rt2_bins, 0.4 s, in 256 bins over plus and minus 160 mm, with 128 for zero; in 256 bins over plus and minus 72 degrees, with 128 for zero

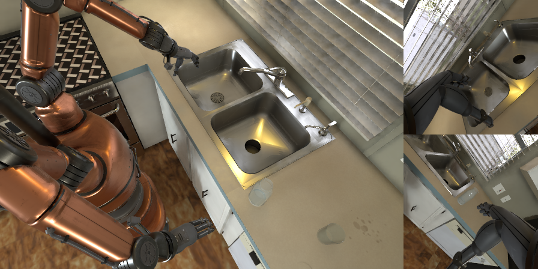R 247 -475 257, 0 0 -100, 100 0 0, 81, tips 13 -31 89, 18 110 90, 3 110 91, -11 111 88. L 527 73 270, 0 0 -100, -100 0 0, 81, tips 13 10 103, 18 -89 104, 3 -89 105, -11 -90 102. Camera 240 -579 983, 24 44 -87, 88 -48 0

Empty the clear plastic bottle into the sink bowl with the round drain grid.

0 151 126 117 145 119 118 0 128 128 128 128 128 128 128 128 128 128 128 128 128 128 132 128 128 128 0 128 128 128 128 128 128 128 128 128 128 128 128
